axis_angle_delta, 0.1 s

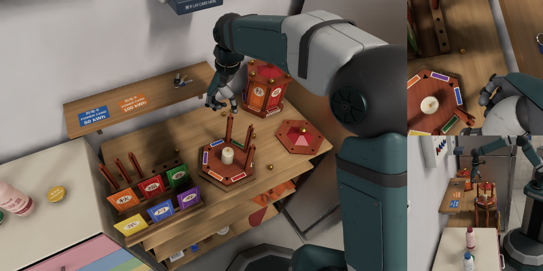R 339 -428 220, -56 16 -82, 77 -27 -58, 21, tips 15 37 124, 23 75 95, 4 71 102. Base. Camera 317 54 730, 13 -58 -80, -98 -20 -1

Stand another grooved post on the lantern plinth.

position: 3.5 3.2 1.5; rotation: 0.20 0.04 -0.98 3.6; thumb: 0.1 0.0 0.0; index: 0.0 0.0 0.0; middle: 0.0 0.0 0.0
base: 0.0 0.0 0.0
